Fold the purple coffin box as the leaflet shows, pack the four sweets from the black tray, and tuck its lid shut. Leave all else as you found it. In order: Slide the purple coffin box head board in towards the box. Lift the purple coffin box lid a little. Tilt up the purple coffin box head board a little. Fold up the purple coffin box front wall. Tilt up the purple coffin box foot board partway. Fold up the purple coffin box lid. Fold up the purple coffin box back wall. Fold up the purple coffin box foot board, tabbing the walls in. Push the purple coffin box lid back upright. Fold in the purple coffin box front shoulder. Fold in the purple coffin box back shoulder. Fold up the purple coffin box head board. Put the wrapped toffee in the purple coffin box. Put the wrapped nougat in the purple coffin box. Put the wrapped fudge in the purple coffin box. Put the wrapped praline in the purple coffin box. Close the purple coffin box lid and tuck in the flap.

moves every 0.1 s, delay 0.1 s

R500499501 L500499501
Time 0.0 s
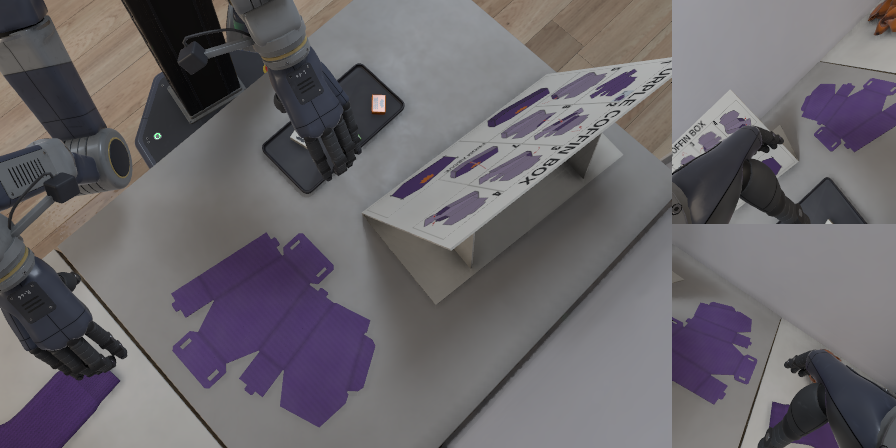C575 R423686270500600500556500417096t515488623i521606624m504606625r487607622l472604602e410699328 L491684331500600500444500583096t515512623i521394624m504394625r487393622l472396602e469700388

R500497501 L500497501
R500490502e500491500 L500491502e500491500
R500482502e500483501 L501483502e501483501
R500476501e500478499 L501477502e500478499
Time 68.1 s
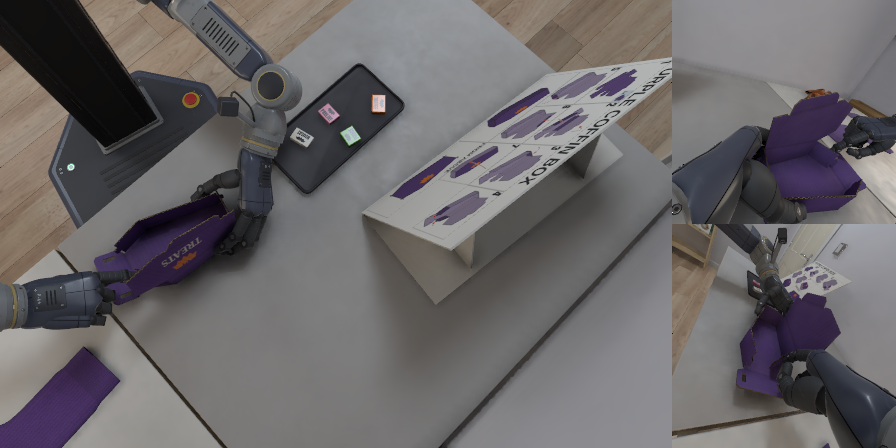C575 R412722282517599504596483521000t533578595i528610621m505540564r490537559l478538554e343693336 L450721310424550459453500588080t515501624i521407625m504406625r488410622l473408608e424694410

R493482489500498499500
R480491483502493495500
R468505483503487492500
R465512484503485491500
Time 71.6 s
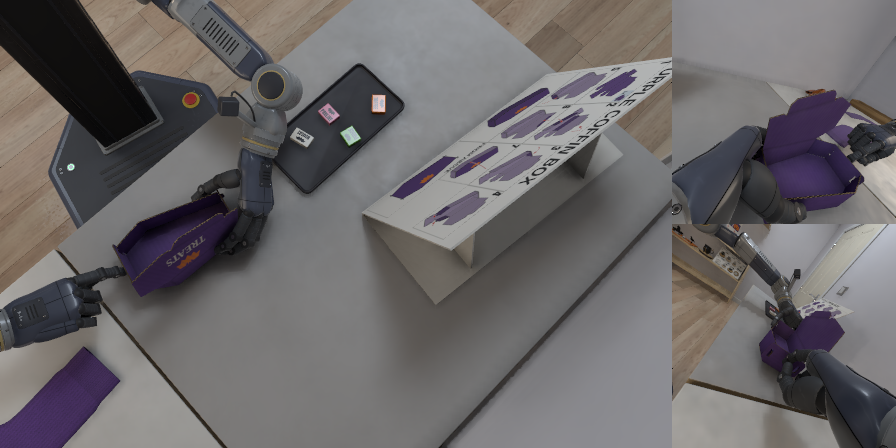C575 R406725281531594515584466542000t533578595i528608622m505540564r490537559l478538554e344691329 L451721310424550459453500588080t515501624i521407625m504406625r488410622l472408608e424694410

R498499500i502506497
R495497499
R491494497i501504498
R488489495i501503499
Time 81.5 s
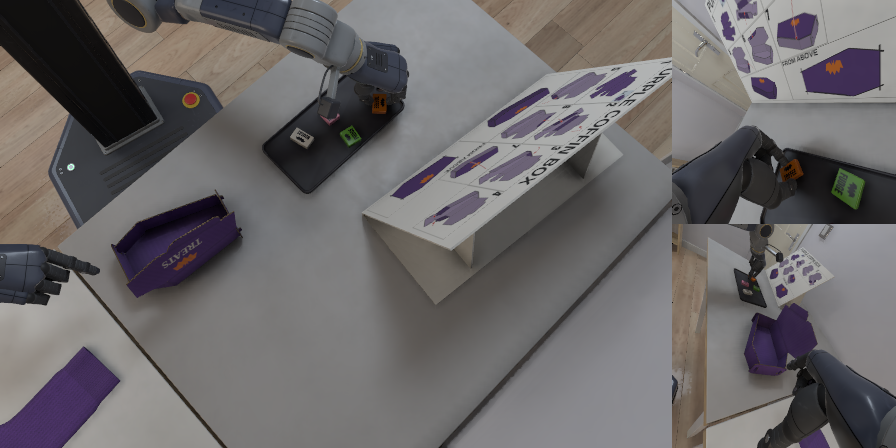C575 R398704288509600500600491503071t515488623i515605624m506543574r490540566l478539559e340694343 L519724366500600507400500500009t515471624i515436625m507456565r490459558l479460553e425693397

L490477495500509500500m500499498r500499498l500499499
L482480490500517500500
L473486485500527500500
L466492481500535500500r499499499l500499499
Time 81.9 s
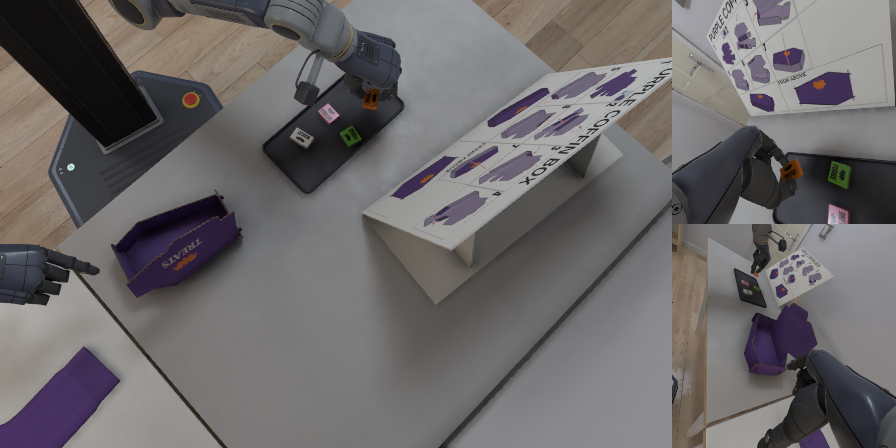C575 R398704288509600500600491503071t515488623i515605624m506543574r490540566l478539559e340694343 L514714363502600507402500520010t515471624i515436625m507455563r490458556l478459551e425694398

L463495480500537500500
L463495480500538500500
L463495479500538501500
L463495479500538501500
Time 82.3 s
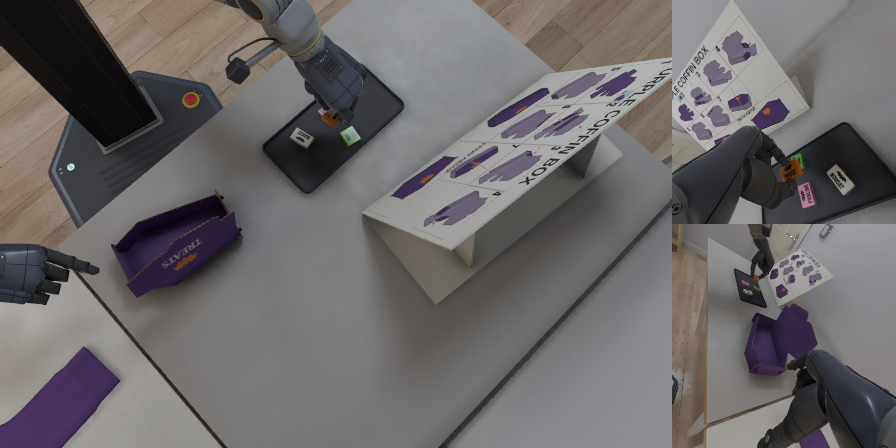C575 R398704288509600500600491503071t515488623i515605624m506543574r490540566l478539559e340694343 L498712354506600506428500570010t515471624i515436625m507455563r490458556l478458550e423694412

L463495479499538501500
L462495479499538501500
L463495479500538501500
L463495479500538500500
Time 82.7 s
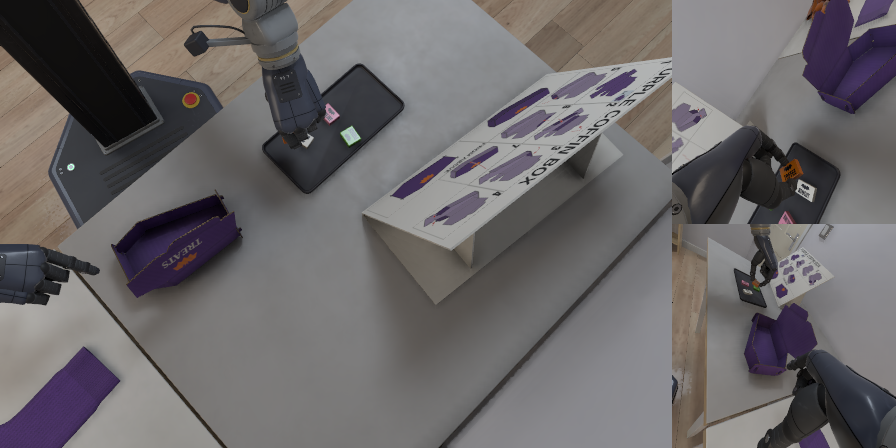C575 R398704288509600500600491503071t515488623i515605624m506543574r490540566l478539559e340694343 L482710344507600502479500598010t515471624i515436625m507455563r490458556l478458550e423693413

L463496478500537501500
L463496477500536501500
L462497475500534501500
L461498473500530501500e499498472
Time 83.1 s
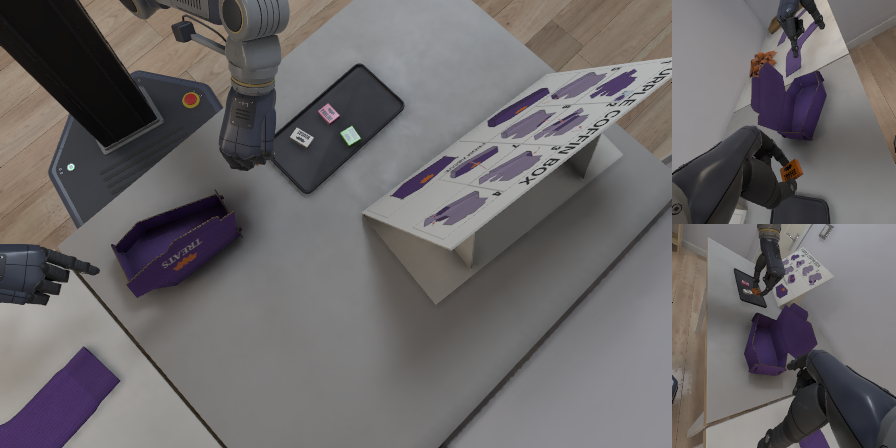C575 R398704288509600500600491503071t515488623i515605624m506543574r490540566l478539559e340694343 L465708333507600498535499594010t515471624i515436625m507455563r490458556l478458550e424694403

L459499470500526501500e497497473
L457500467500524500500
L458501466500522500500
L458502465500519501500
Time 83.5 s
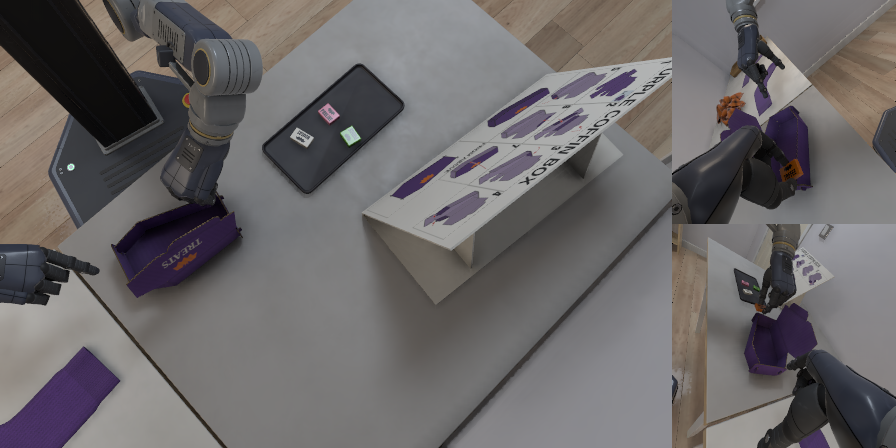C575 R398704288509600500600491503071t515488623i515605624m506543574r490540566l478539559e340694343 L447708319506600496569499572010t515471624i515436625m507455563r490458556l478458550e424693392

L461505468499517501500
L467510473499515500500
L477518482499510500500
L488525491499505500500
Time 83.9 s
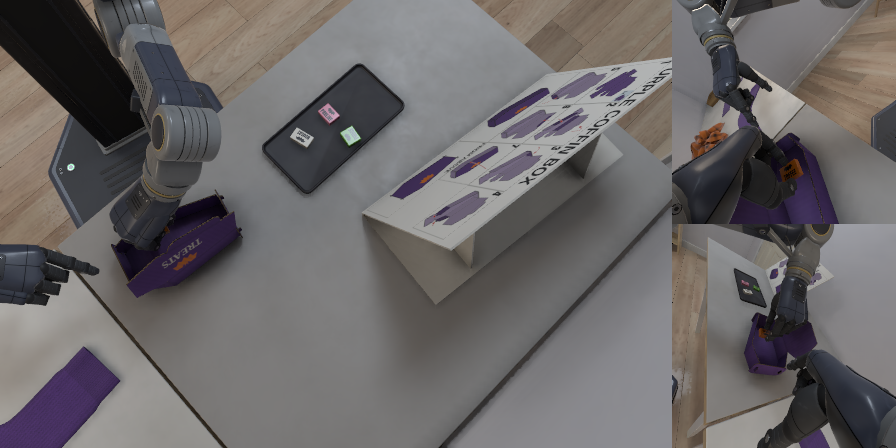C575 R398704287509600500600491503071t515488623i515605624m506543574r490540566l478539559e340694343 L431712305504600495585499553010t515471624i515436625m507455563r490458556l478458550e423690382

L495526497
L498524500
L499518501
L500511501
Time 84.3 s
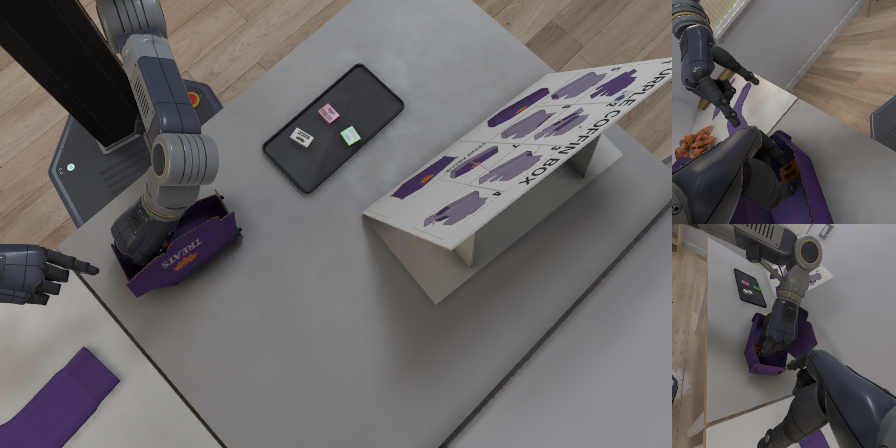C575 R398704288509600500600491503071t515488623i515605624m506543574r490540566l478539559e340694343 L428723304504600494586499550010t515471624i515436625m507455563r490458556l478458550e423691384

L500507501
L500504501t500493498i501507498
Lt500498500i500502500
Lt500501500i500499500
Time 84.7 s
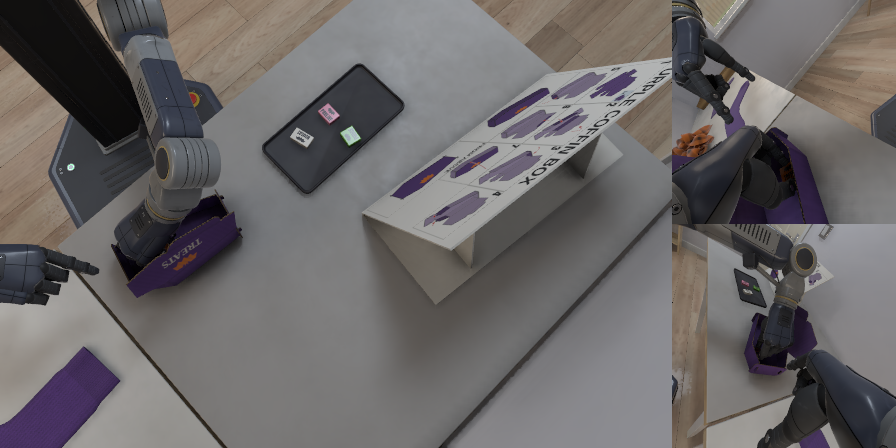C575 R398704288509600500600491503071t515488623i515605624m506543574r490540566l478539559e340694343 L428726303504600494586500550010t515471624i515437625m507455563r490458556l478458550e423691385

Lt500502500i500497500
Lt500503500i500496500
Lt500504500i500495500
hold
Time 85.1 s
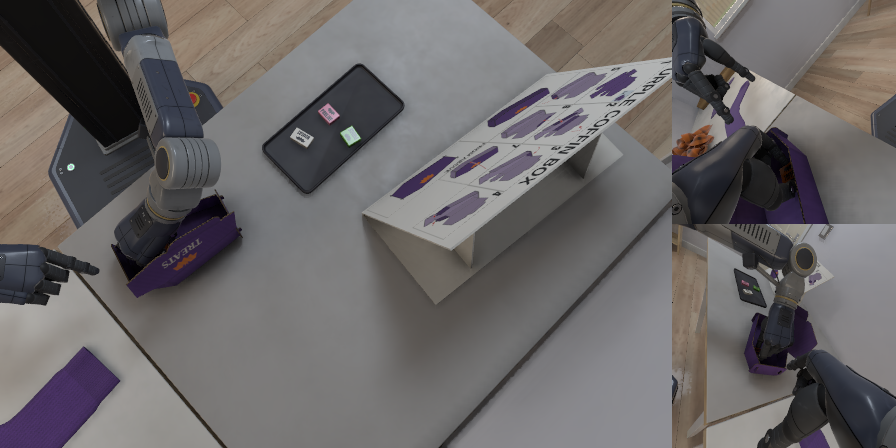C575 R398704288509600500600491503071t515488623i515605624m506543574r490540566l478539559e340694343 L428726303504600494586500550013t515473624i515435625m507455563r490458556l478458550e423691385

Lt500504500i499495500
hold
Lt501503500
hold
Li500498501
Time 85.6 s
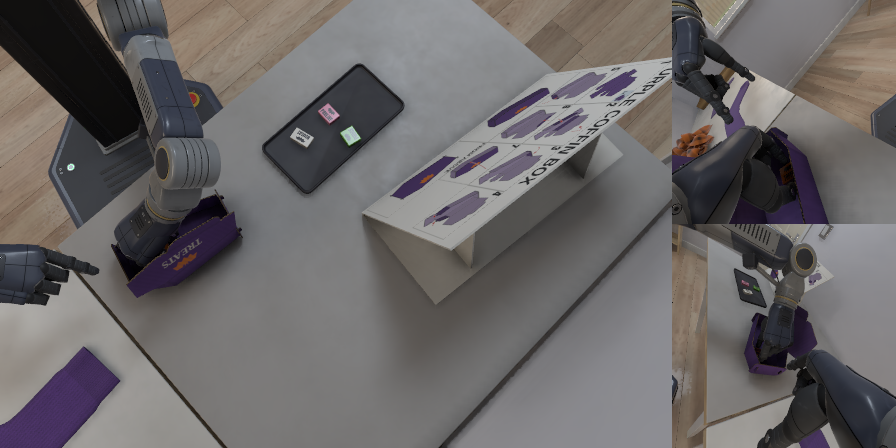C575 R398704288509600500600491503071t515488623i515605624m506543574r490540566l478539559e340694343 L428726303504600494586500550018t514476624i515430625m507455563r490458556l478458550e423691385

Lt501497500i501501500m500502511r500502510l501503509
Lt501492499i501506499m500502509r500502508l501502507
L500498501t501490498i502508498m500500503r500500503l501501503
L500492502i501507499m500500497r500500497l501499498
L501482501t500499500i500501500r500500497e496497493
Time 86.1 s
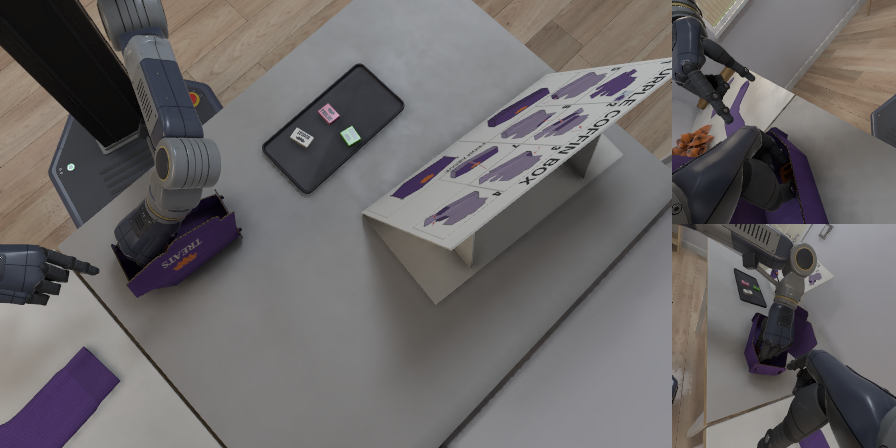C575 R398704288509600500600491503071t515488623i515605624m506543574r490540566l478539559e340694343 L428726303504600494586500550011t516471624i516434624m507457570r490459563l479460557e423691385

L502474502t499504501i499497501m500500499r500500499l500500499
L505469505m500500502r500500501l500500501
L512467510500499500500t500502500r500500502
L527476520499498499500l500500502
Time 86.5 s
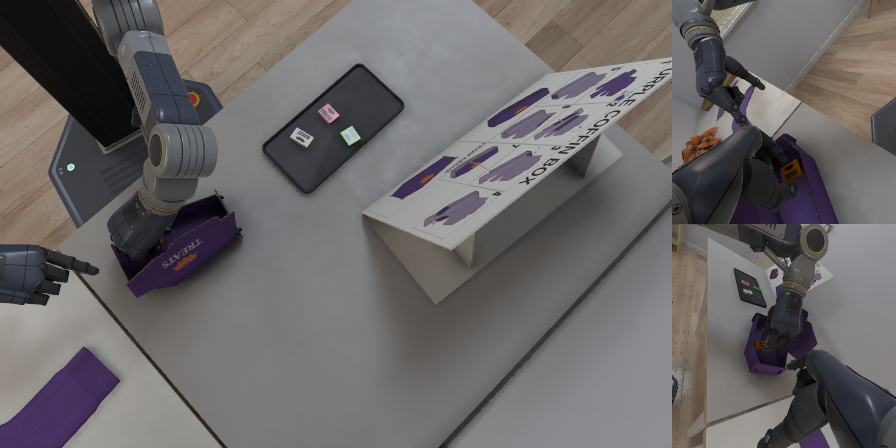C575 R398704288509600500600491503071t515488623i515605624m506543574r490540566l478539559e340694343 L429715304504600494586500550013t515473624i515432625m507457568r490459560l479460555e422690382

L540488529498497498500i500501500m500500502r500500502
L547495535498496498500t500501500i500501500m500500502r500500502l500500502
L549497538497496497500i500501500r500500502
L548499539496494495500t500502501i500499500m499500502r500500502l500500502
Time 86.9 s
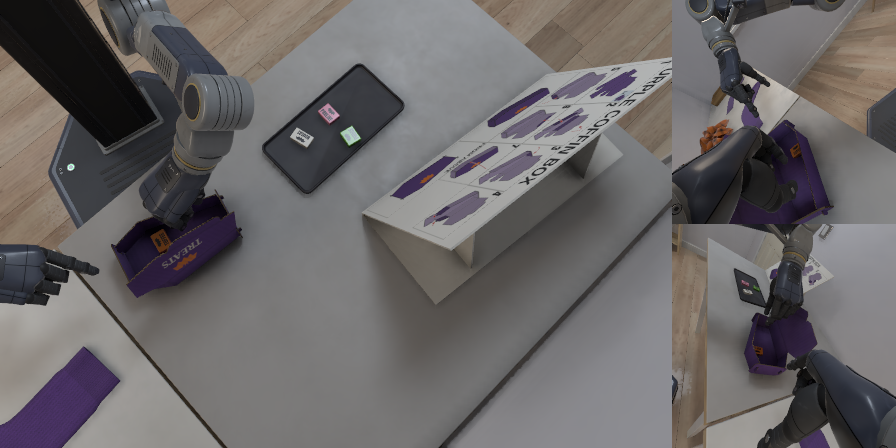C575 R398704288509600500600491503071t515488623i515605624m506543574r490540566l478539559e340694343 L446708316507599491584499555014t515473624i515432625m507457570r490459563l478460557e425691384

L547500539494491494500m499500502r500500502
L545501541491487492500m500500502
L543504542489484489500m500500502
L541506543488482487500m500499502l501501501
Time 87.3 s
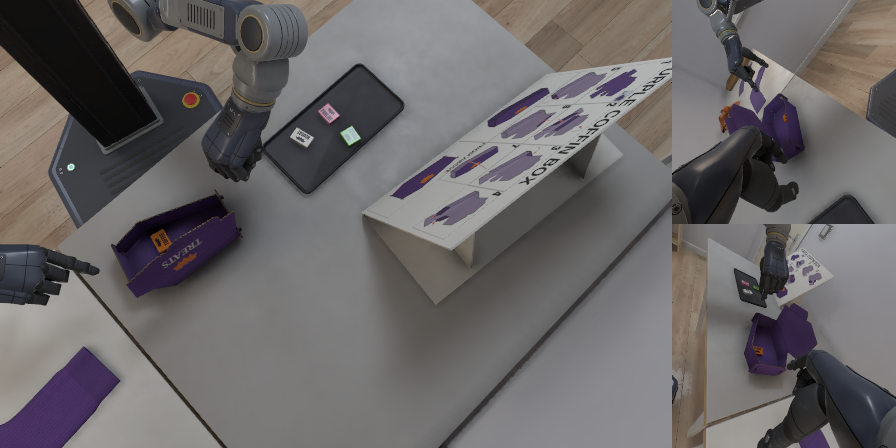C575 R398704288509600500600491503071t515488623i515605624m506543574r490540566l478539559e340694343 L467708333518597482575498566016t515475625i515431625m506457572r490459565l478460559e427693394

L538508540488482487500
L526515528491486490500
L514521515494492494500e490493540
L505519506
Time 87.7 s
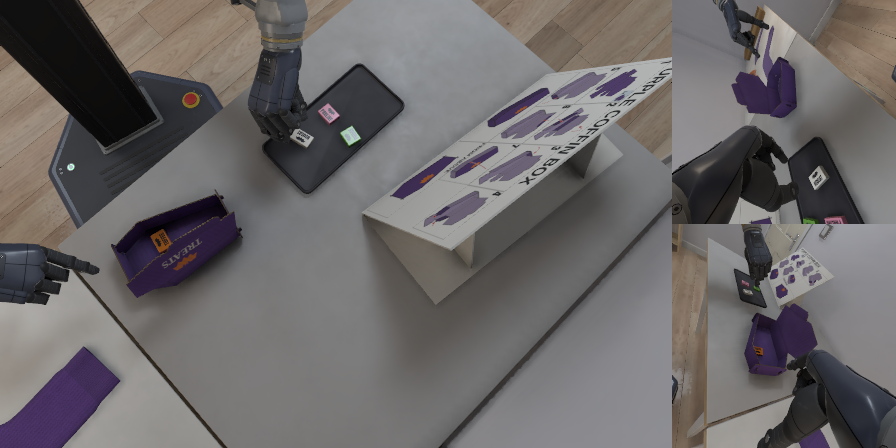C575 R398704288509600500600491503071t515488623i515605624m506543574r490540566l478539559e340694343 L484712349540588474556499583017t515475625i515431625m506456574r490459566l479461560e420693417

L501513502
L499507500
hold
hold
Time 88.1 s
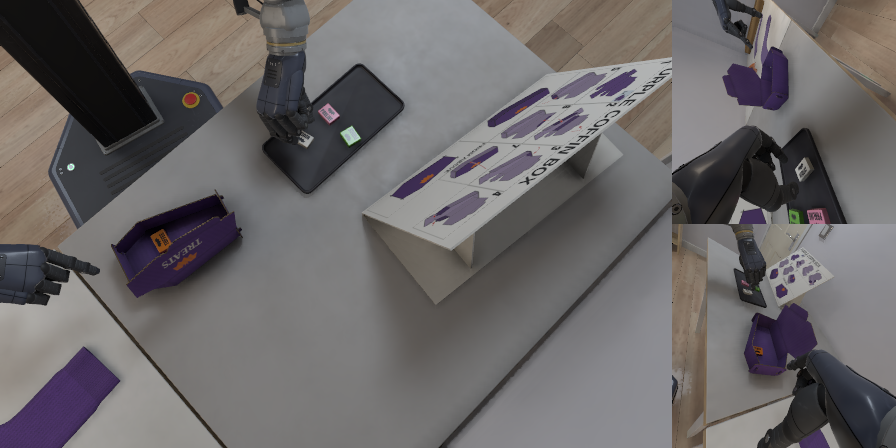C575 R398704288509600500600491503071t515488623i515605624m506543574r490540566l478539559e340694343 L486718350542587473554500584017t515475625i515431625m506456574r490459566l479461560e419691423

L499499501
hold
hold
L500504500
L500510499500499500500
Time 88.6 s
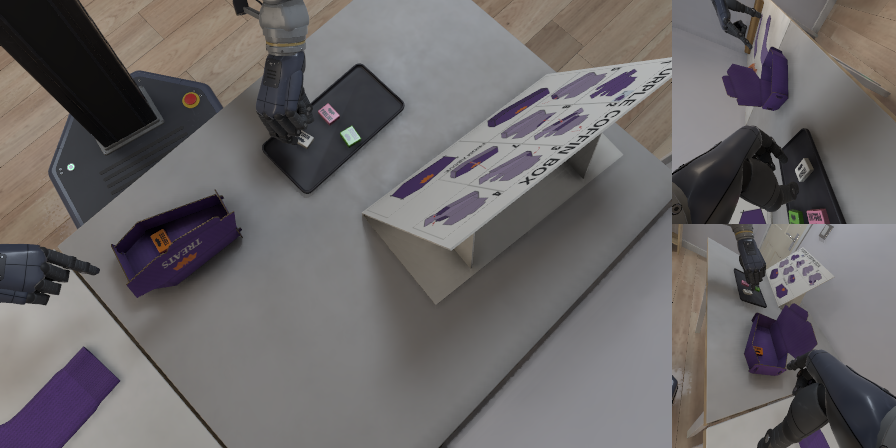C575 R398704288509600500600491503071t515488623i515605624m506543574r490540566l478539559e340694343 L486719350542587473554500584017t515475625i515431625m506456574r490459566l479461560e419691423

L499514499
L499516499
L500512500
L500506501
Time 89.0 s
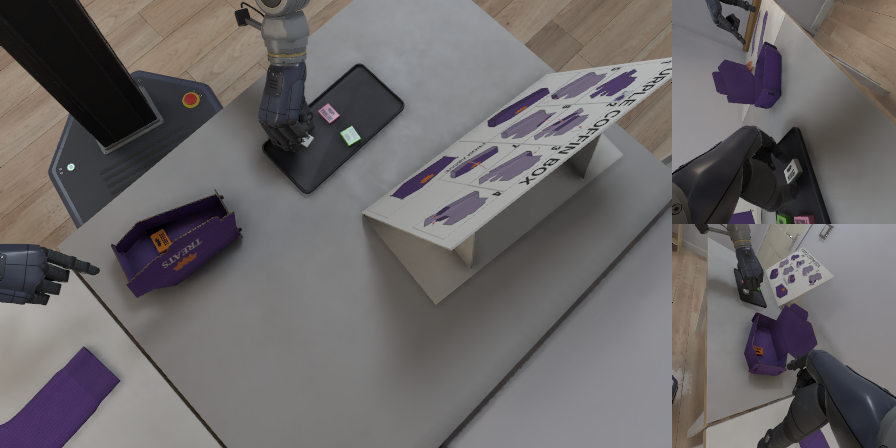C575 R398704288509600500600491503071t515488623i515605624m506543574r490540566l478539559e340694343 L486725350542587474553500585017t515475625i515431625m506456574r490459566l479461560e418691425

L499503501
hold
Li500501500
Lt501495500i500504500
L500502501500500500500t501494500
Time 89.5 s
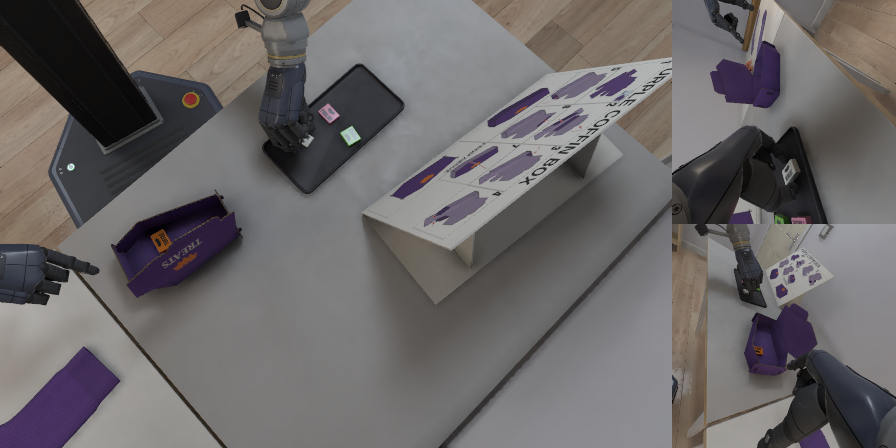C575 R398704288509600500600491503071t515488623i515605624m506543574r490540566l478539559e340694343 L486725350543586473553500585017t514476625i515431625m506456574r490459566l479461560e418691425

Li500505500
Lt501494500i500505500
Lt501494500i501506500
Lt501494500i501506500
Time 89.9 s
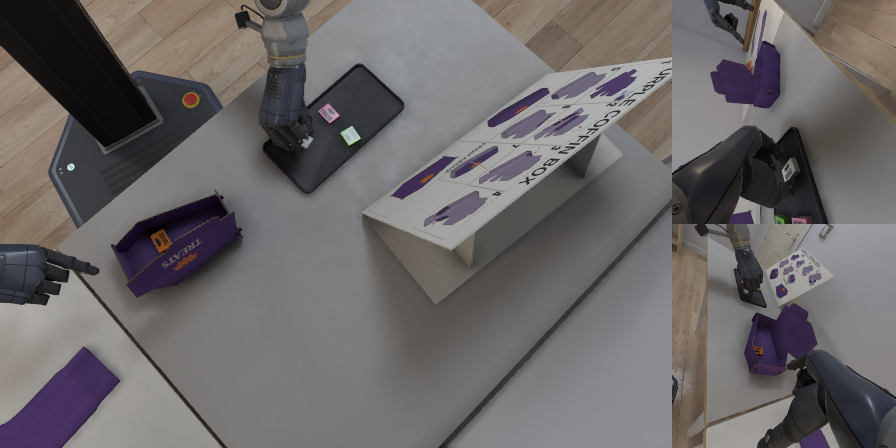C575 R398704288509600500600491503071t515488623i515605624m506543574r490540566l478539559e340694343 L486725350543586473553500585010t514470625i515434626m506456574r490459566l479461560e418691426

Lt501498499i500503499
Lt501494498i501507498m500500499l500500499
Lt502490497i502511497m500500497r500500497l500500497
Lt502491497l501500497
Lm500500497r500500497
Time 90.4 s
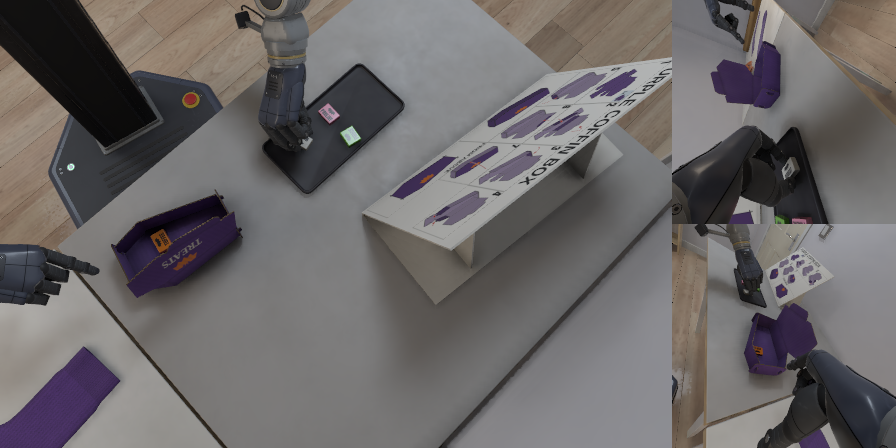C575 R398704288509600500600491503071t515488623i515605624m506543574r490540566l478539559e340694343 L486725349543586473553501585007t514468624i515435626m506456573r490459565l479461559e418691426

Lt501492498m500500497r500500497l501499497
Lm500500497
hold
Lm500500497r500499497l500500498
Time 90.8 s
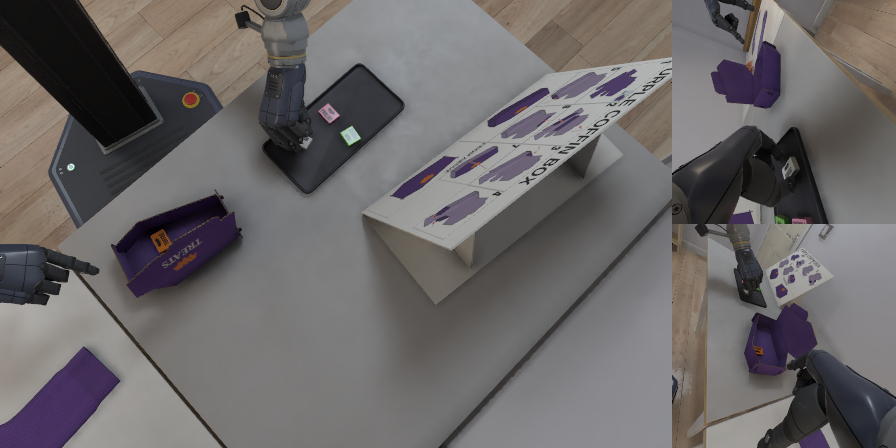C575 R398704288509600500600491503071t515488623i515605624m506543574r490540566l478539559e340694343 L486725349543586473553501585007t515468624i515435626m506456570r490459561l479460555e418691426

L500502502
L500499502
L500493502m500500497r500499498l500499498
L499484501t500493498i501509498
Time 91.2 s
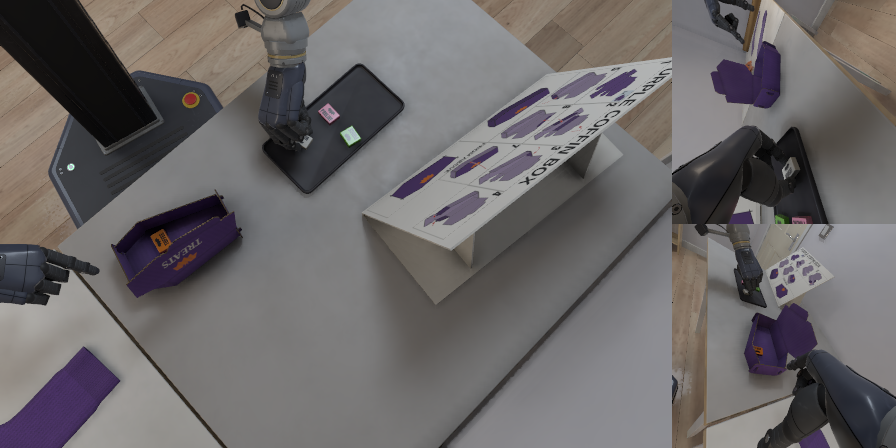C575 R398704288509600500600491503071t515488623i515605624m506543574r490540566l478539559e340694343 L486725350543586473553500585007t515468624i515436626m506456567r490459558l479460553e418691426

L496476498501501500500t500495499i500506499l500499499
L488474489501506500500m500500501r500500501l500500501
L478476479500513500500t501495499m500500502r500500502l500500502
L467480470500518500500i501505498m500500503
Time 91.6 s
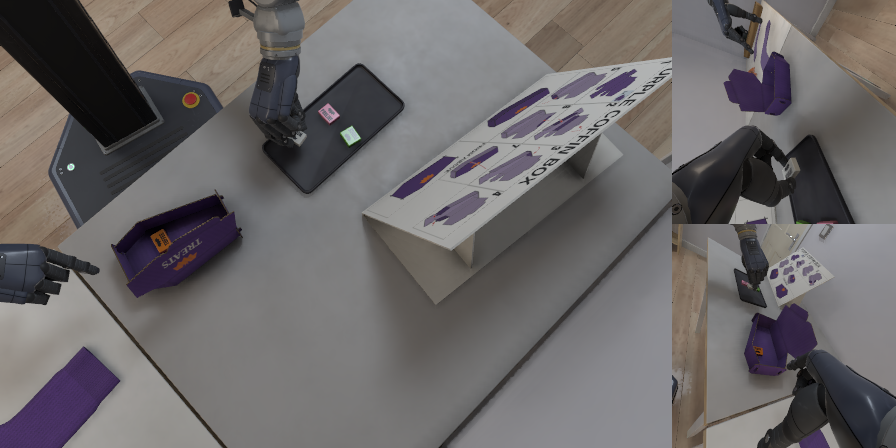C575 R398704288509600500600491503071t515488623i515605624m506543574r490540566l478539559e340694343 L482715346541587471559499581008t514469625i515436626m507456565r490458558l478459552e419692422

L460484464500521500500
L457488461500520500500
L457492460500516500500r500501501l501501501
L458496460500512501500
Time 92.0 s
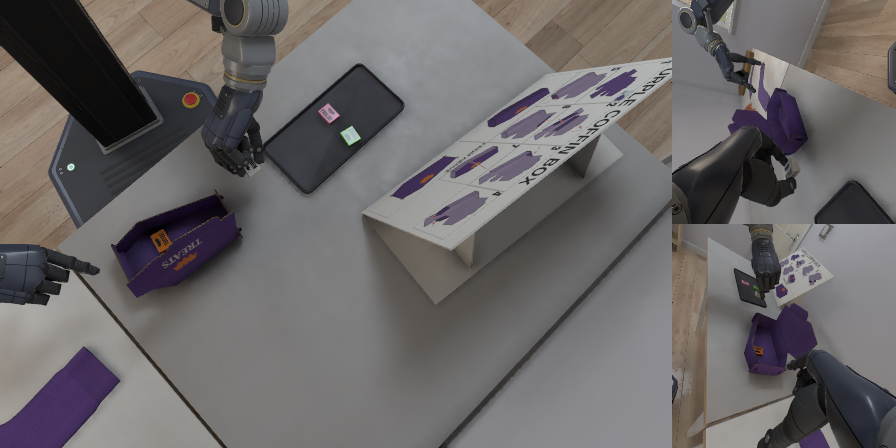C575 R398704288509600500600491503071t515488623i515605624m506543574r490540566l478539559e340694343 L464709329531587460580499560008t515469625i515435625m507456567r490458559l478459554e423693413

L459498460499508501500
L459500460499506500500
L459502460500505500500t501493498i501507499l500499500
L462505463500504500500t501492498i501508498m500500499r499499499l500499499
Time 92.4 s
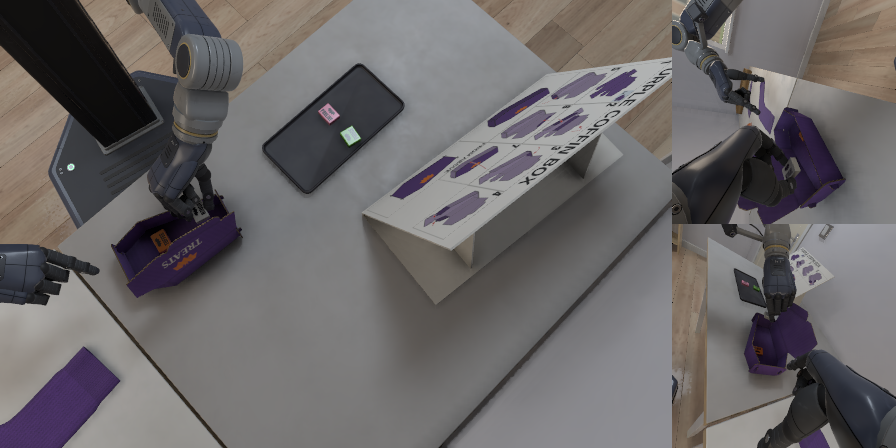C575 R398704288509600500600491503071t515488623i515605624m506543574r490540566l478539559e340694343 L446709311525587457587499550008t515469625i515435625m507456567r490459560l479460554e425694405

L468509467499503500500t500491498i501509498m500500498r499499498
L479517476t500491497i501510497m500500497l500499498
L489525486499501500500r500499498
L497527492t501491497m500499498r500499498l500499498
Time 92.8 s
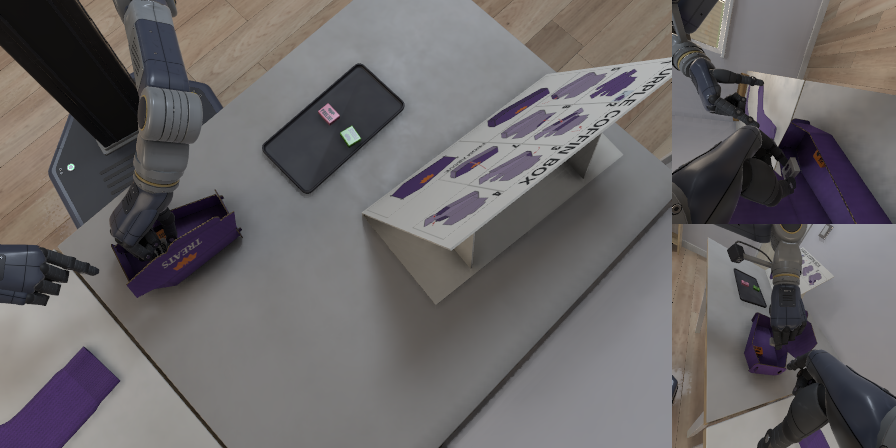C575 R398704287509600500600491503071t515488623i515605624m506543574r490540566l478539559e340694343 L434713298524587457588499547007t514468625i515436626m507456566r490458559l478459553e425693397

L501525496m500499498r500499498
L501518498t501492498i501508498
L501512500t501493499i501507499
L501508501t501495499i501505499m500501502r500500501l501501501
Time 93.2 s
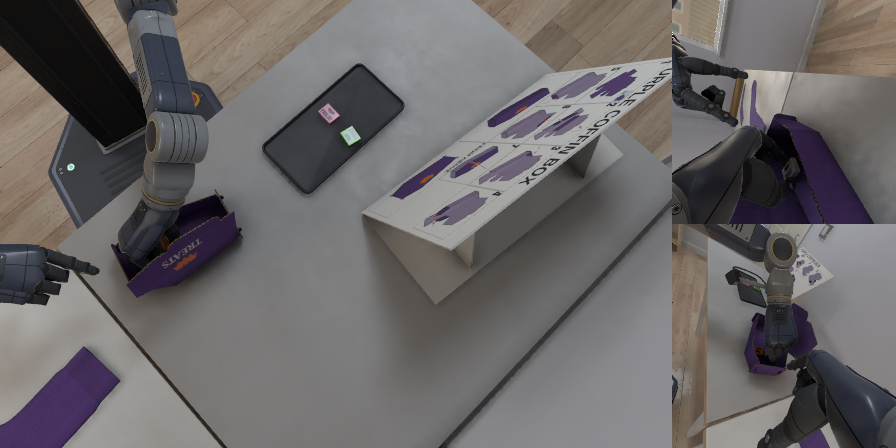C575 R398704288509600500600491503071t515488623i515605624m506543574r490540566l478539559e340694343 L433724295524587456589499546008t514468624i515436625m507455563r490457556l478458551e425694398

L501504500t501496499i501504499m500500502
L500501500t500499499i500501499m500500501l500500501
Lt500500499i500499500m500499499r500500499l500499499
L500501501t500502500i500498500
